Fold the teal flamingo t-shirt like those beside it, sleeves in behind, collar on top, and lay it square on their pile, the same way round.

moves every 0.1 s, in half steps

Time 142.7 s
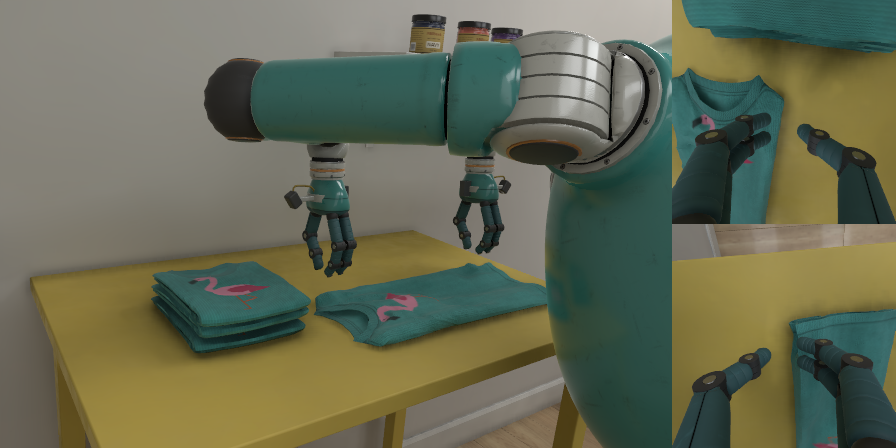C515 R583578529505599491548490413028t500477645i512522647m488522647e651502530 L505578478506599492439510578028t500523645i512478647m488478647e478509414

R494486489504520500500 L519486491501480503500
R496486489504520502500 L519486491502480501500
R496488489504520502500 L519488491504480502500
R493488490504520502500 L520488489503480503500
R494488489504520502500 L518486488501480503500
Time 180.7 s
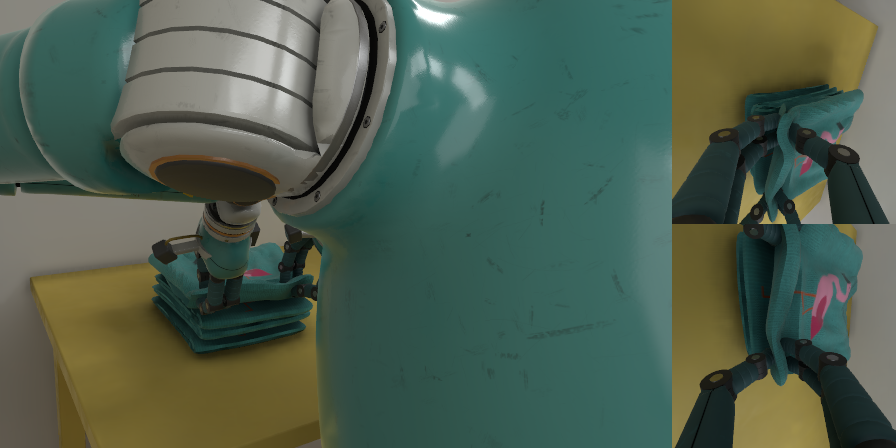C515 R494573444453576545457436564002t500485644i512503648m488505646e565501470 L466573425475581554455441567002t500510646i512490646m488492647e416517357

hold
hold
hold
hold
hold
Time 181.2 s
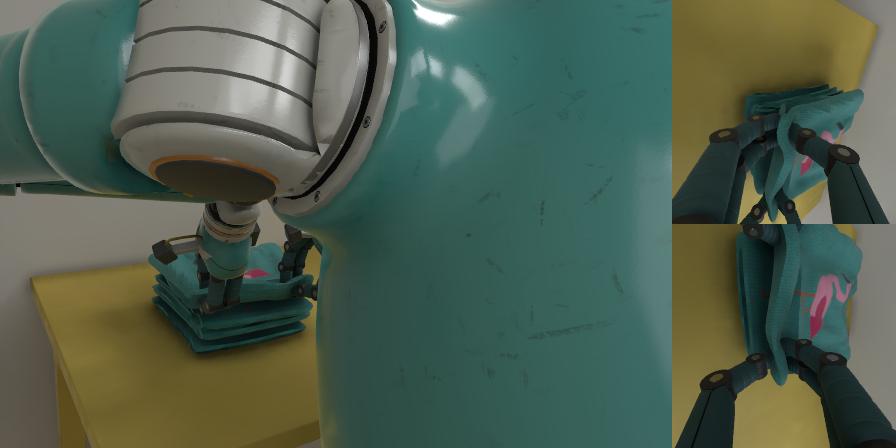C515 R494573444453576545457436564002t500485644i512503648m488505646e565501470 L466573425475581554455441567002t500510646i512490646m488492647e416517357

Rt500522489i500481489m500485492 L501500498t500476486i500517492m500520490
R501498498t500507496i500499496m500501497 Lt500493494i500502497m500503496
R502498496t500490501i500518499m500519501 L502498496t500514499i500485500m500484499
R502498496498500499500t500483501i500524499m500525501 L502498496498500499500t500521500i500479501m500479500
Rt500481502i500526500m500525501 Lt500523501i500479501m500476500
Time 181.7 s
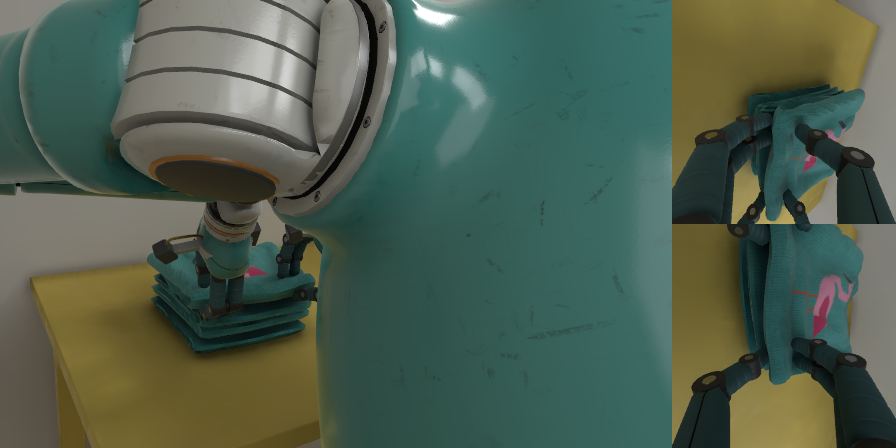C515 R494573443454577544457437565031t500474645i512520646m488523647e565501470 L466573424475581553455442568031t500525645i512476646m488477647e416517357

R503498499498500499500t500489501i500516500m500513500 L501498498t500513501i500489501m500487500
Rt500497500i500507500m500504500 Lt500504500i500496500m500495500
R502498496 L503498499498500499500
R502498496498500499500 L503498497t500499500
hold
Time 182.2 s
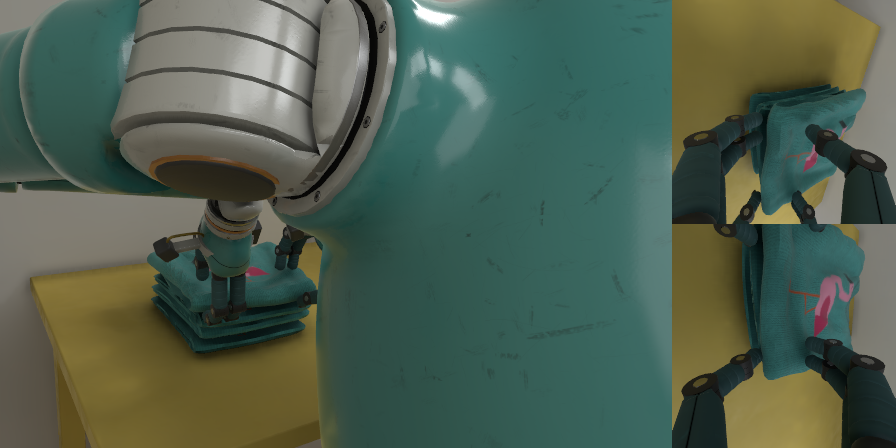C515 R495572443454578543457438565046t500468645i512531646m488531647e566500470 L467573424476582552455443568047t500532645i512469647m488468647e416517357

R501498498 L502500496498500499500
R502498496499500497500 L502498496
R506498492495500496500 L505496494497500497500
R509496489494500495500 L509498489494500495500
R510496487494500495500 L511498485492500494500
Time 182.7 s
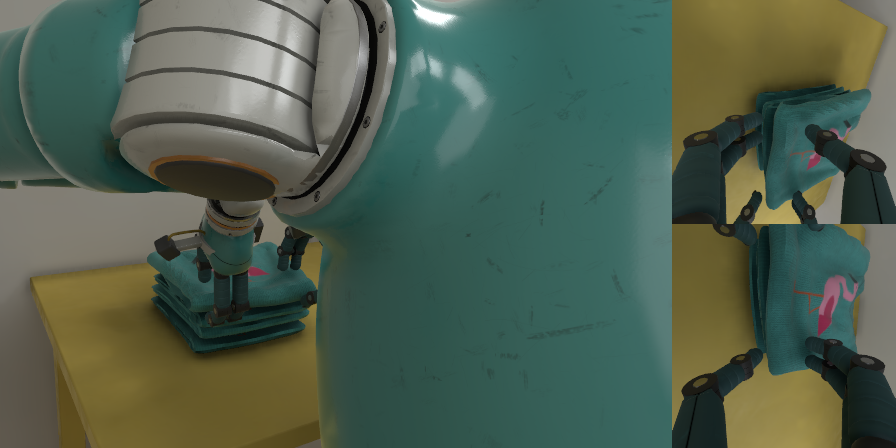C515 R496572441456580541455441567046t500468645i512531646m488531647e566499470 L468572422478584549453447570046t500532645i512469647m488469647e416516357

R509498484494500495500e499488502 L511496485492500494500
R509498484492500494500 L509496484492500494500
R509496484492500494500 L509496484491500496500e498488504
R511496485492500494500 L508496486493500497500e499488502
R511498485492500494500 L508498486494500495500e500492500
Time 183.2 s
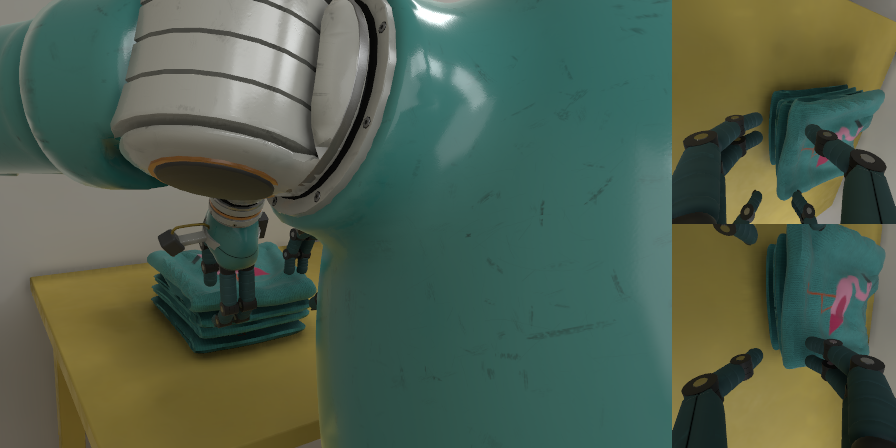C515 R499571436461585535452449572046t500468645i512531646m488531647e566497470 L471571418482588543451454574046t500532645i512469647m488469647e416514358

R511498485492500494500 L509498484492500494500
R508494486494500495500 L511496485492500494500
R508482488493500497500 L509482489492500494500
R507470490492500494500 L507470490492500494500
R505464494490500493500 L505462494492500494500
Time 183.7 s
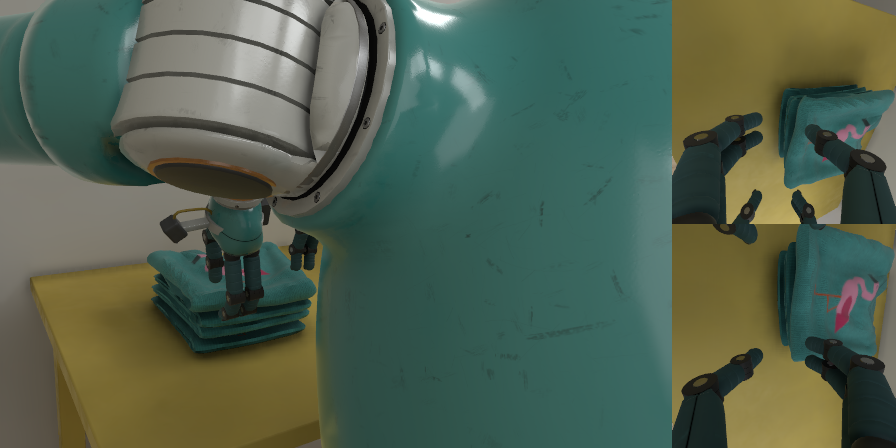C515 R501566433465589528450456575046t500468645i512531646m488531647e567493470 L473567414486592536449462577046t500532645i512469647m488469647e415511358

R502464496492500494500 L504464495492500494500
R503464499494500495500 L501464498491500496500
R502464501495500496500e511466496 L498466499
R500466504497502497500 L497464501496500498500
R501466507 L495466502496500498500
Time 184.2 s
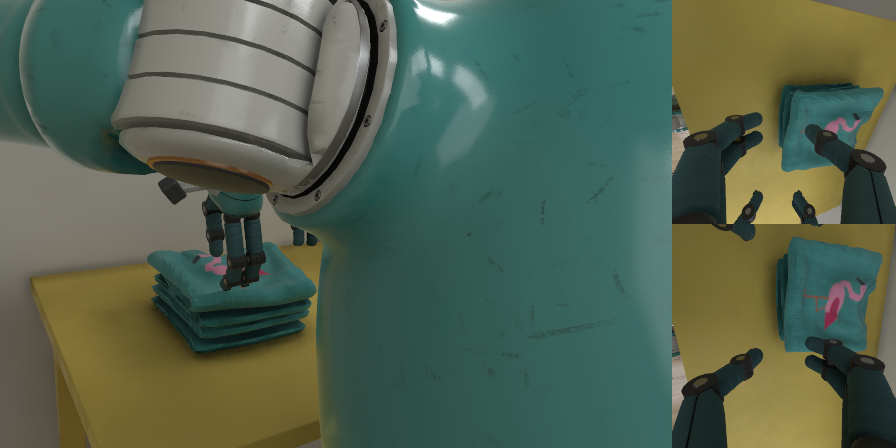C515 R502558433468592524449462577046t500468645i512531646m488531647e570485470 L473558414489594531448468579046t500532645i512469647m488469647e415504358

R500466509499500497500 L492466503
R500466509499500497500 L491466505497500501500
R499466513499500497500 L489466506497498501500
R498466514499500497500 L487466505496498500500
R499466517499500497500 L483466508e499472493
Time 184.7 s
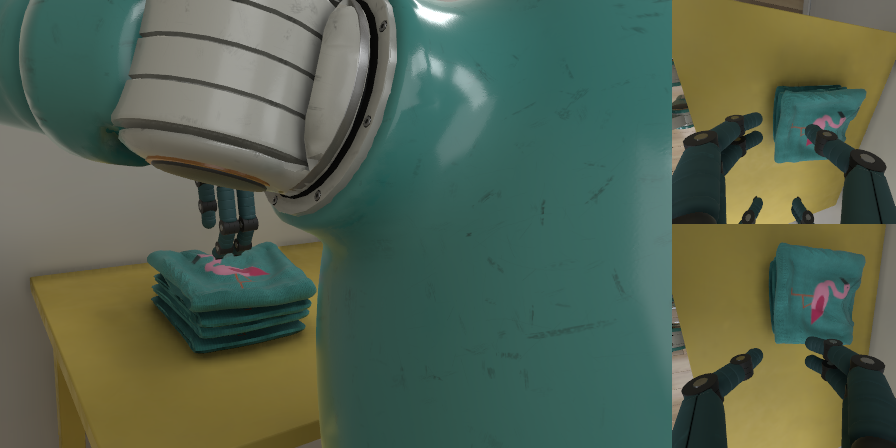C515 R502548436470593523448464578046t500468645i512531646m488531647e574479469 L470548415489595528447470579046t500532645i512469647m488469647e415499357

R498468519499502497500 L483466510498500499500
R496470520499502497500 L483470510498500499500
R496476518499500497500 L483474508497500501500
R497480516499500497500 L486480507497500501500
R499486513 L491486505
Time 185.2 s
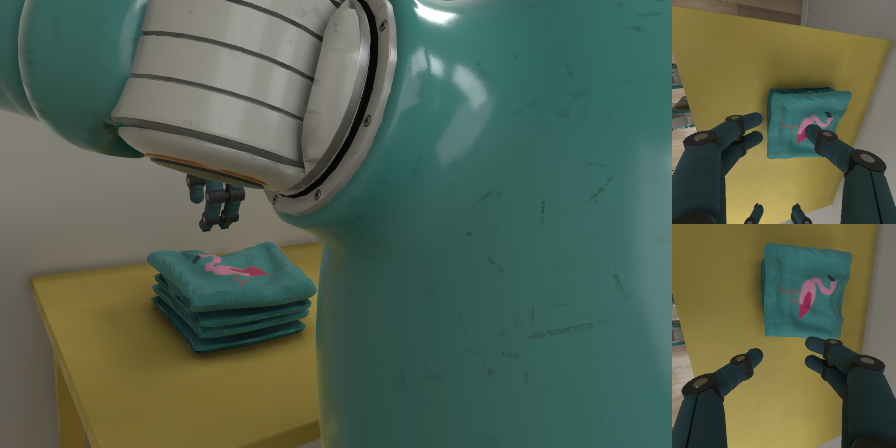C515 R501541441472594522448466578046t500468645i512531646m488531647e578476468 L466541417489596526447472580046t500532645i512469647m488469647e415494356

L496494505
hold
R500500500
hold
L500500500
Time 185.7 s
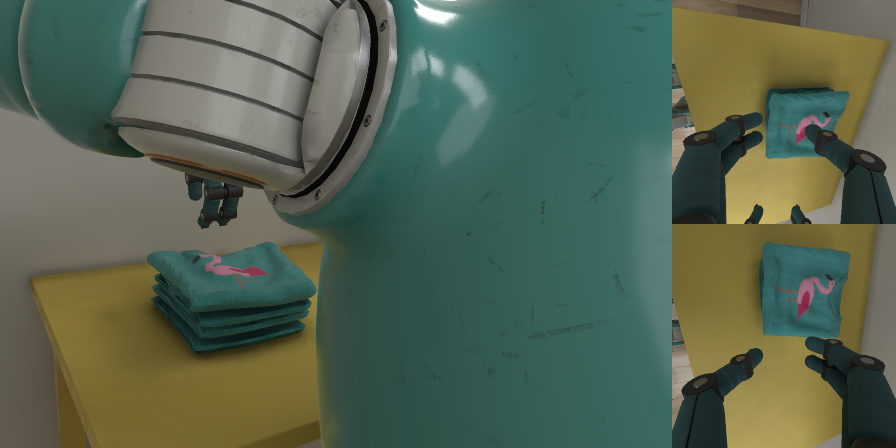C515 R501540441473594522448466578046t500468645i512531646m488531647e578475468 L466541417489596526447472580046t500532645i512469647m488469647e415493356

R499500508498502499500 L493502506498500499500
R496502518497502497500 L486502511
R493504530496502494500 L478504519496502498500
R491506540496504494500e504502502 L472506525495504498500
R489510545494506493500e505502502 L467510529493504497500
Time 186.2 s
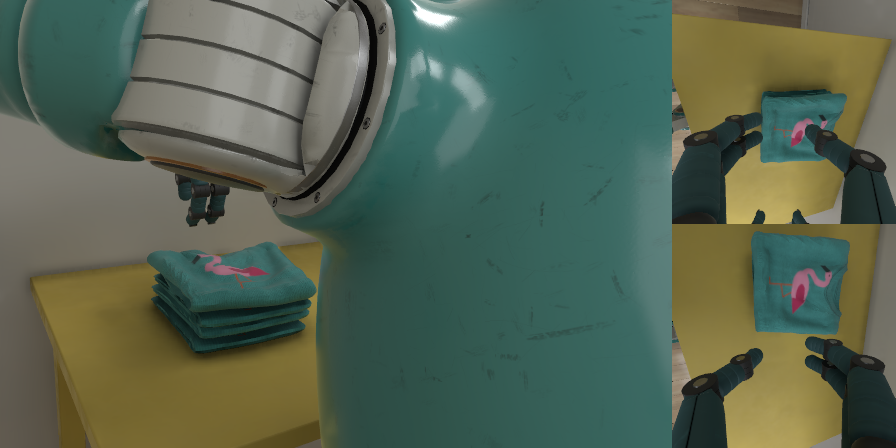C515 R500542448477595520449471581046t500468645i512531646m488531647e579476469 L460542422491597523448476582046t500532645i512469647m488469647e414494356

R490512546494506493500 L465512530494504499500
R490512546494506493500 L466512533494506499500
R491522544492506492500 L467522529493504497500
R489518545492506492500 L467516529495504498500
R489518543492504492500 L468518527494504499500
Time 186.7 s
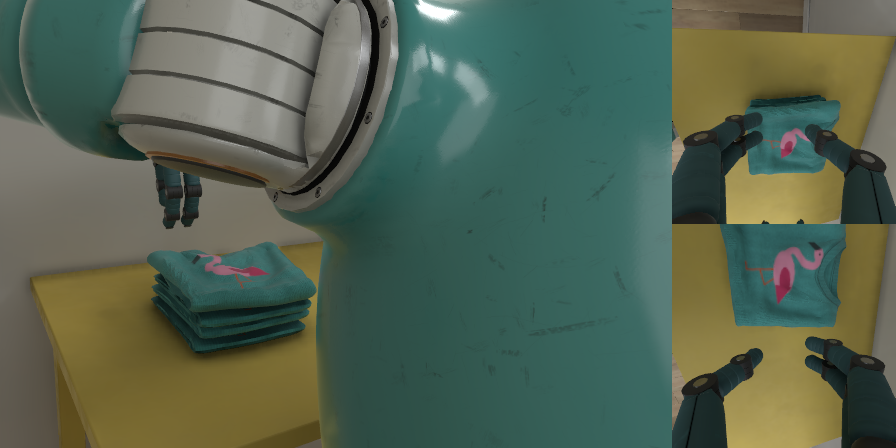C515 R497546460485598514451480585046t500468645i512531646m488531647e578480469 L451546430494598517451482585046t500532645i512469647m488469647e415497357

R492520542494504493500 L470522528492506499500
R493522541494506493500 L473522527493504497500
R494524539494506493500 L473522525495504498500
R492524538492506492500 L474524524495504498500
R492526538494506493500 L474526524492506499500
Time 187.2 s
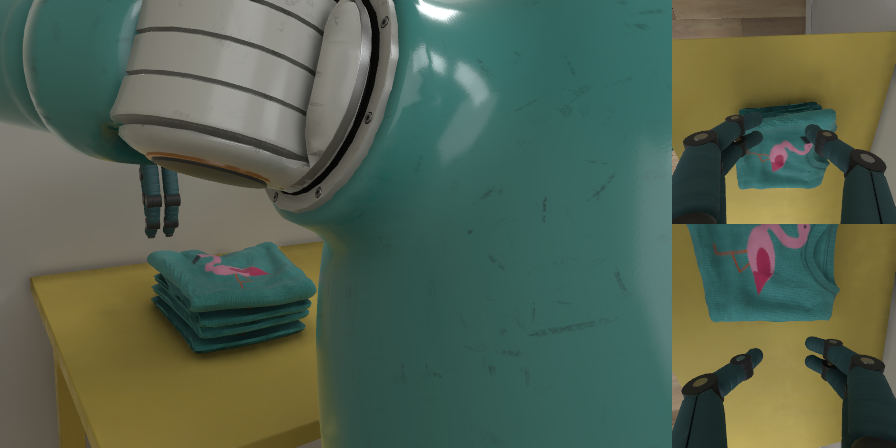C515 R496551470491599509454488588046t500468645i512531646m488531647e574484470 L445552436496599511454488588046t500532645i512469647m488469647e417500362

R494530539494506493500 L473530525492506499500
R496534540494506495500 L473534525492506499500
R495536537494506495500 L474536524493504497500
R494538532495504496500 L480540520493504497500
R495540526495504496500e478518499 L484542517492506499500
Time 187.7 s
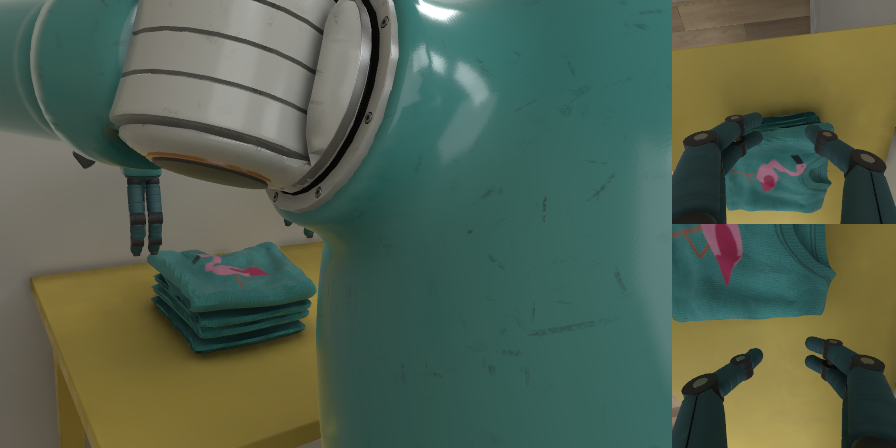C515 R494562480497600502459497591046t500468645i512531646m488531647e569491470 L438562443500600503459498591046t500532645i512469647m488469647e421504368

R496542518495504496500 L489542510
R496540509497504497500 L495540506496502498500
R498540504 L497540503
R499546502 L499546502
R499546502 L499544502
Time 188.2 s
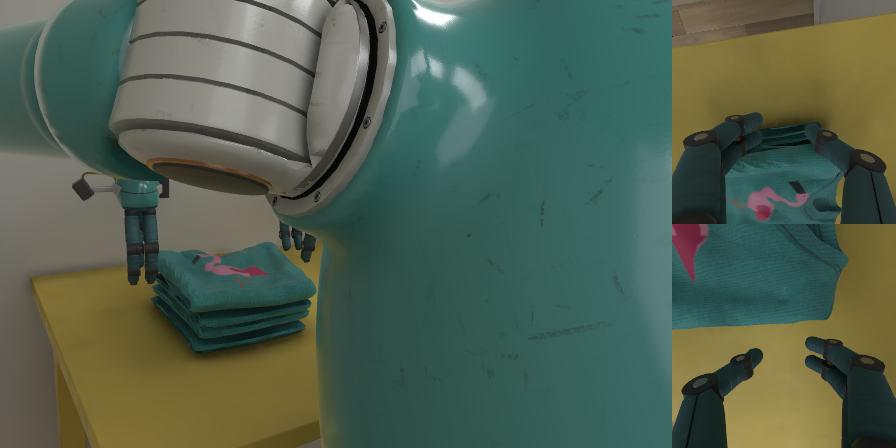C515 R494573482500600500461500592046t500468645i512531646m488531647e565497470 L436574444500600500460500592046t500532645i512469647m488469647e423510371

R499538502500500500500 L500536500
R500528500 L500526500
R498520499 L500520500
R498510499 L500512500
R500504500
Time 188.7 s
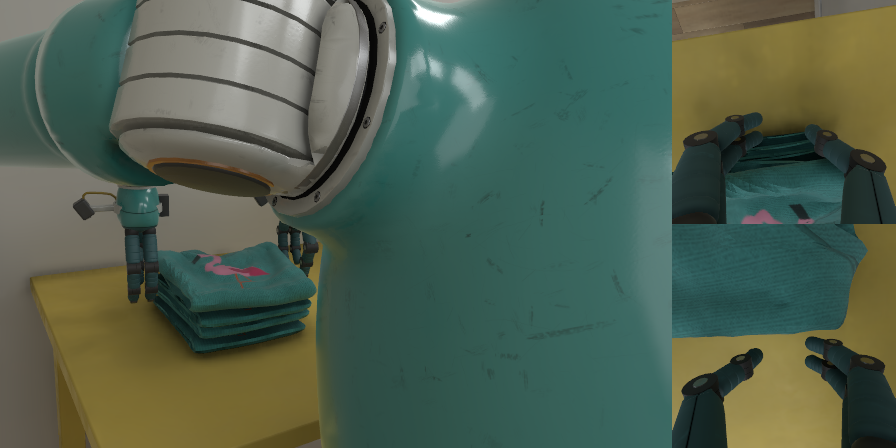C515 R493579482500600500461500592046t500468645i512531646m488531647e564501470 L436579444500600500460500592046t500532645i512469647m488469647e423514371

hold
hold
L502498501
R497498497 L503496503
R495496496 L505496504
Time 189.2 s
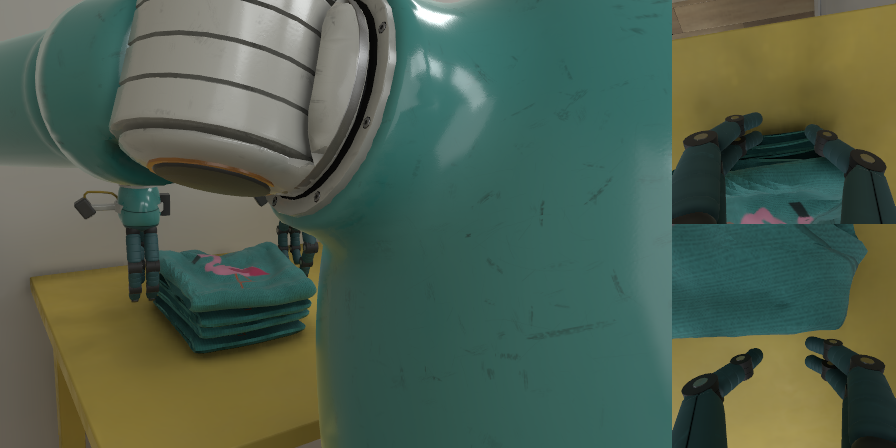C515 R493579482500600500461500592046t500468645i512531646m488531647e564501470 L437579444500600500460500592046t500532645i512469647m488469647e423514371

R494494495 L506496505
R493494497 L508496506
R493494497 L508494506
R494496495 L507494503
R492498494 L507496503
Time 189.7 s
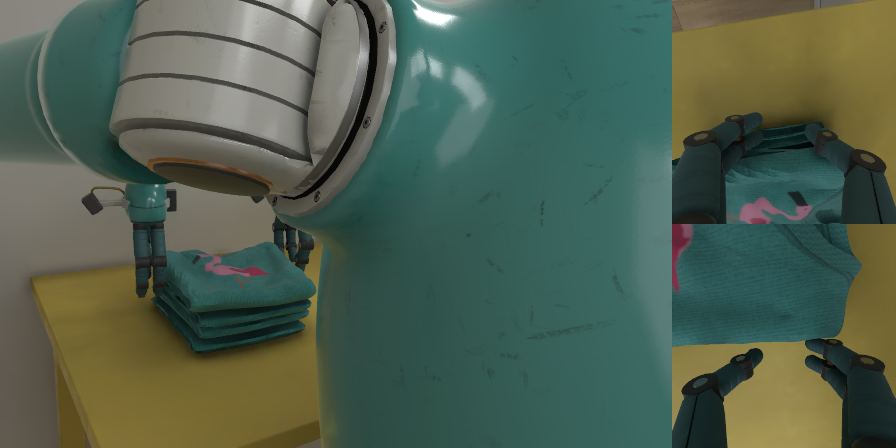C515 R491577481500600500461500592046t500468645i512531646m488531647e562501469 L439577446500600500460500592046t500532645i512469647m488469647e424513373

R492498494 L505498502
R492498494 L503498503
R492498494
R492500494
R492500494
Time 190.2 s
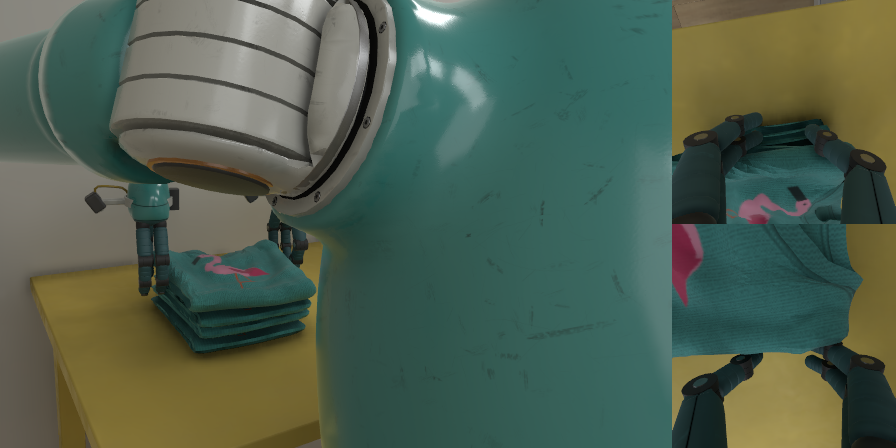C515 R489577479500600500461500592046t500468645i512531646m488531647e560501469 L439577446500600500460500592046t500532645i512469647m488469647e425513373

R492500494
R492498494
R492500494
R492500494
R492500494
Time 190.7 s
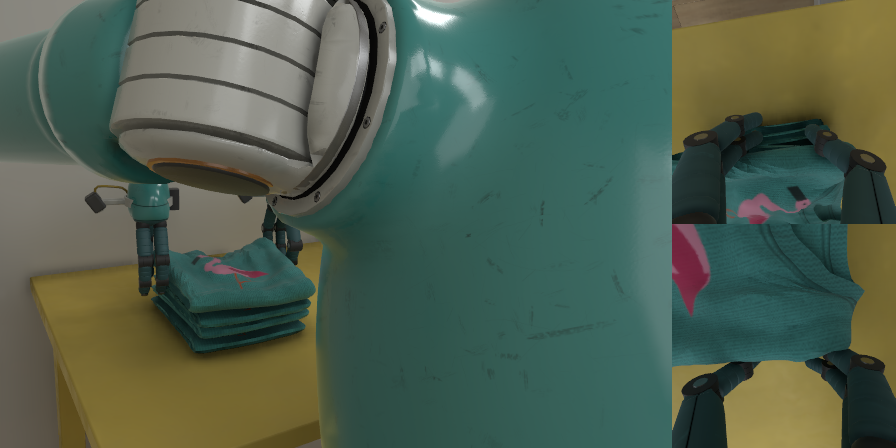C515 R487577478500600500461500592046t500468645i512531646m488531647e558501468 L439577446500600500460500592046t500532645i512469647m488469647e425513373

R491498496
R491500496e489494495
R492500494
R492500494
R495502496
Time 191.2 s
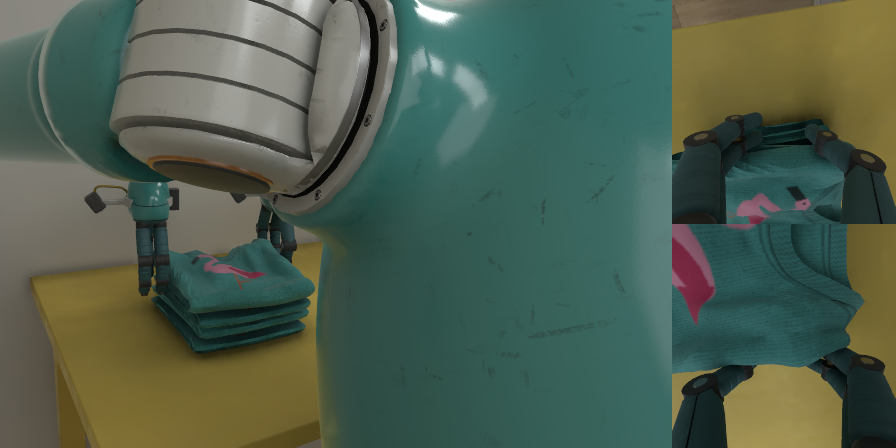C515 R485577476500600500461500592046t500468645i512531646m488531647e556500467 L439577446500600500460500592046t500532645i512469647m488469647e425513373

R496500498
hold
hold
hold
R502500501
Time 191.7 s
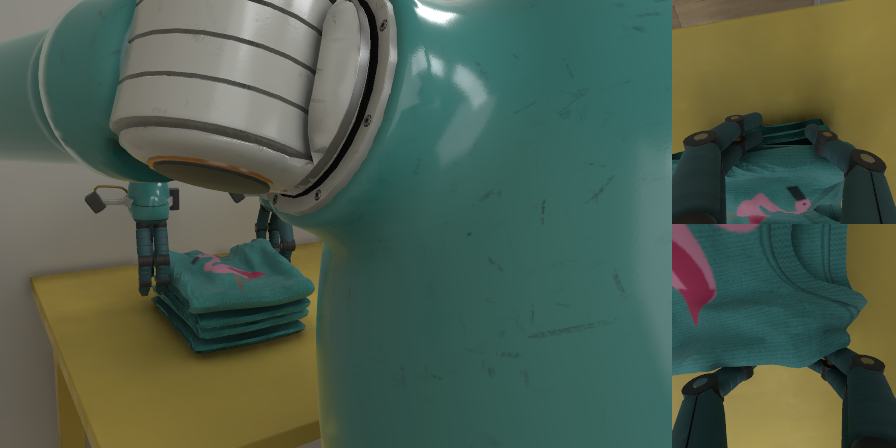C515 R484577476500600500461500592046t500468645i512531646m488531647e556501467 L439577446500600500460500592046t500532645i512469647m488469647e425513373

R505502502 L499500497
R508502506 L497498497
R510502507 L495498496
R510500507 L495498498
R512500508 L493500497
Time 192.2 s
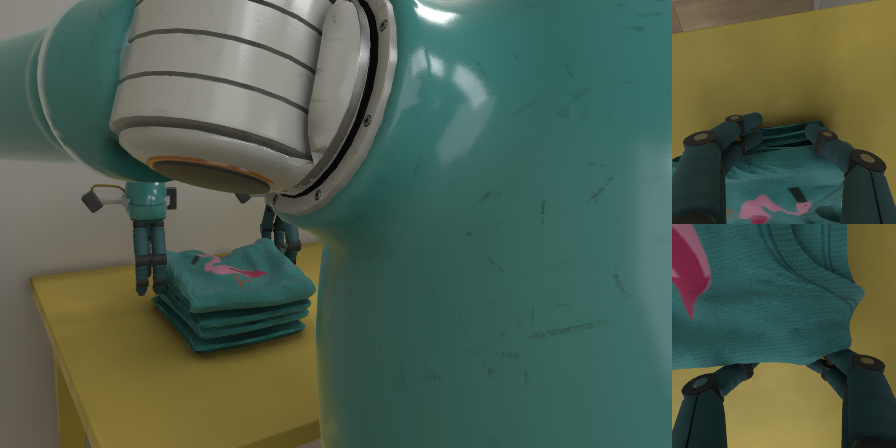C515 R487577478500600500461500592046t500468645i512531646m488531647e558501468 L439577445500600500460500592046t500532645i512469647m488469647e424513373

R514500508 L493500497
R514502508 L494498495
R513502510 L494498495
R511502509 L494498495
R512500508 L495500496
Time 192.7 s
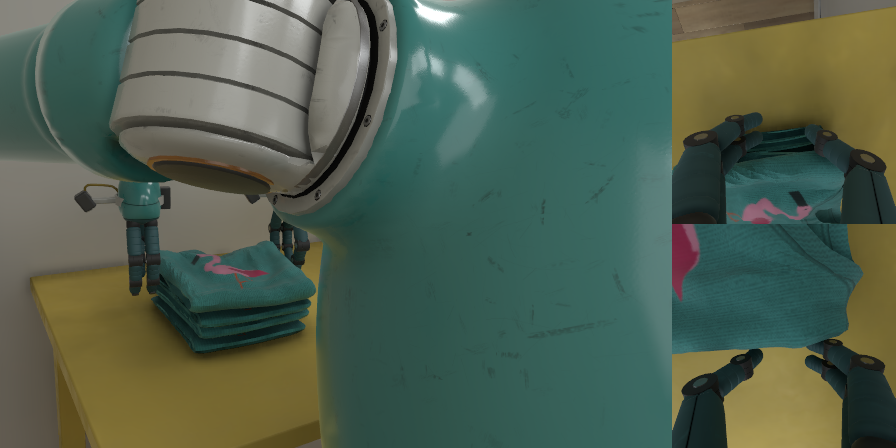C515 R490578480500600500461500592046t500468645i512531646m488531647e561501469 L437576444500600500460500592046t500532645i512469647m488469647e423512371

R514500508 L495500496
R512502508 L495498498
R510502507 L495498498
R506500505
R505500504 L496500498
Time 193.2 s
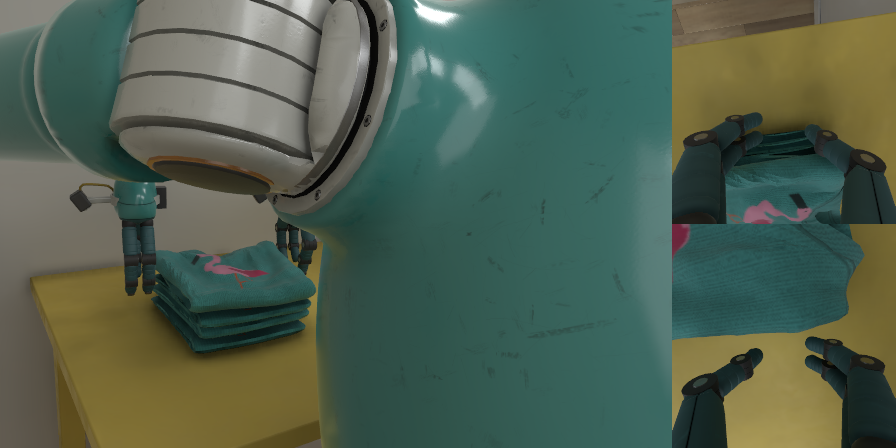C515 R493578482500600500461500592046t500468645i512531646m488531647e563501470 L436576444500600500460500592046t500532645i512469647m488469647e423512370

L498500499
hold
hold
R504498500500494500500t500491500i500509500m500508500 L501496498t500509500i500492500m500492500
R508496501500488500500t500483500i500517500m500517500 L501492498t500517500i500483500m500483500
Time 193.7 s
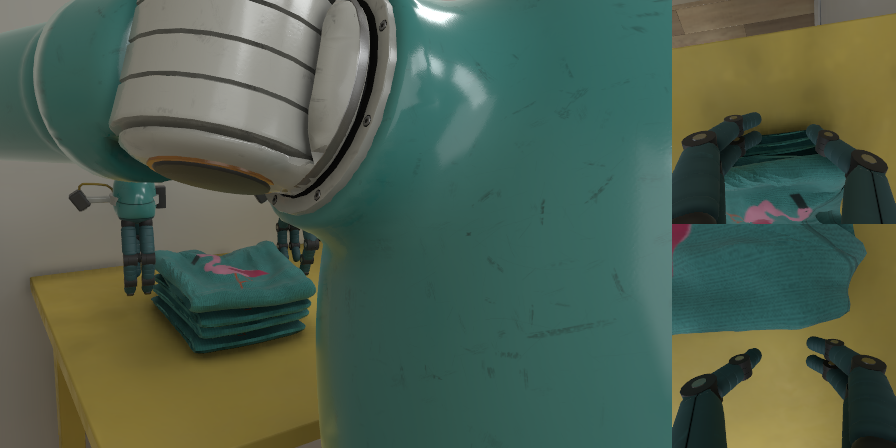C515 R494577482500600500458500591054t500464645i512535647m488535647e564501470 L435576443500600500460500592054t500536645i512465647m488465647e423512370

R513492501500482500500t500476500i500524500m500524500 L499486497502500501500t500524500i500476500m500476500
R517492501500474500500t500476500i500525500m500526500 L500482496502498501500t500524500i500474500m500474500
R519490502500470500500t500472500i500527500m500527500 L500478496502498501500t500528499i500473499m500473499
R522488501498466499500t500483501i500518500e520486504 L502478495502498501500t500517501i500482500m500482500
R522488501498466499500t500491500i500511499m500511499 L502478495502498501500i500489499m500489499
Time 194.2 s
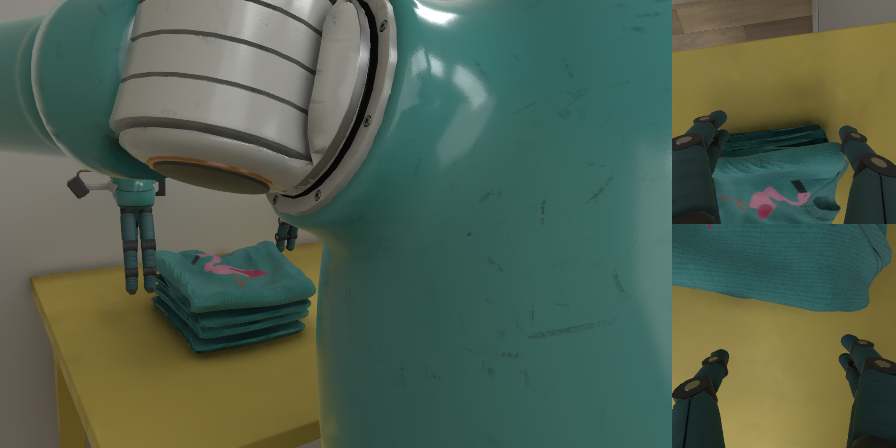C515 R498575482500600500436500577126t500428646i512572647m488572647e569499471 L436571442499600502459498591126t500572646i512428647m488428647e421510368

R522488501500466500500t500495498 L502478495502496501500t500505500
R520488500500466500500t500497499 L502476495t500503499
R518490499500466500500 L502476495502498501500
R518492499500464500500 L501478494502498501500
R517492497501464498500 L501480492502498501500
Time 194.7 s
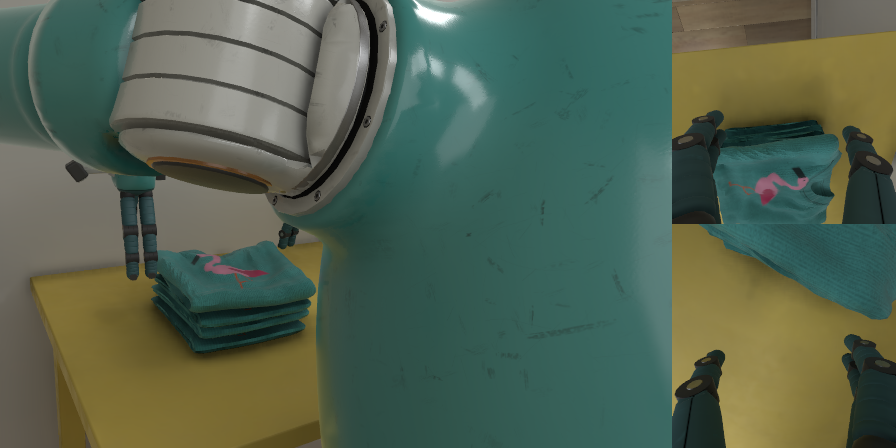C515 R504572482500600500415500552126t500424645i512573647m488574647e575497472 L436565440499600503457496590126t500575646i512426647m488426647e420507366

R515492496500462500500 L503478493502498501500
R515492496500462500500 L502478495502498501500
R517492497500462500500 L502480495502498501500
R517492497500460500500e517488501 L503480493502496501500
R517494497498460499500 L505480494
